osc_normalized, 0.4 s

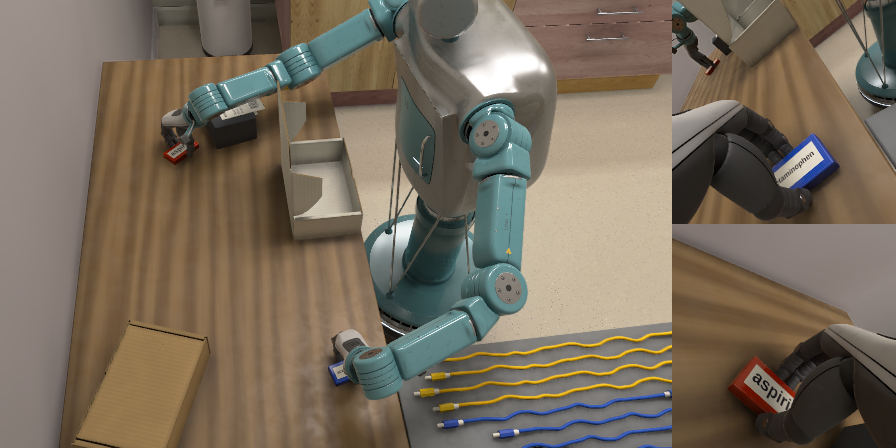R 694 -199 797, 0 0 -100, 58 -81 0, 37, tips 15 18 124, 21 70 125, 4 70 125. L 481 485 796, 0 0 -100, -9 100 0, 37, tips 15 -19 124, 21 -71 125, 4 -71 126. Base. Camera 745 968 1940, -24 -57 -79, -95 32 6

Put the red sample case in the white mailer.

[-0.017, -0.007, 0.377, 0.000, -0.001, 0.008, 0.54, 0.000, 0.000, 0.000, 0.000, 0.000, 0.000, 0.000, 0.000, 0.000, 0.001, 0.000, 0.242, 0.000, 0.000, 0.000, 0.54, 0.000, 0.000, 0.000, 0.000, 0.000, 0.000, 0.000, 0.000, 0.000, 0.000, 0.000, 0.000]
